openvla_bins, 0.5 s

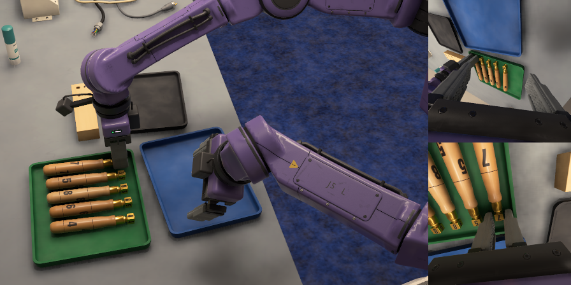R -185 29 1393, 1 74 67, -22 -65 73, 20. L -22 68 1159, -39 28 88, -8 94 -34, 94. Camera 976, -1 -74 -67

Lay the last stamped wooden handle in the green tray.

155 73 87 128 128 128 192 128 128 128 128 128 128 255
